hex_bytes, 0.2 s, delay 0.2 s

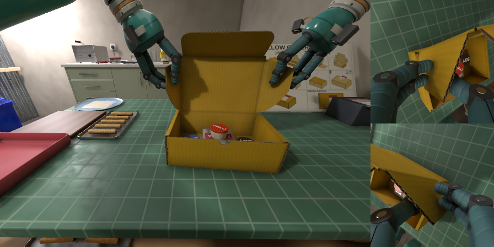R 232 55 360, -50 86 13, 83 42 37, 10, tips 0 -14 146, 12 11 147, -12 16 148. L -35 57 364, 49 87 12, 83 -42 -36, 1, tips 0 9 144, 12 -6 145, -12 -12 146. Base. Head 0 26. Camera 220, 0 43 90, 100 0 0

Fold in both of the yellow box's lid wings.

7E87CA80F7F981693EB648007347F580089D8008008B17F27E58368088007FD6AFFFF8008338118008147FE8007C0813800800800800800
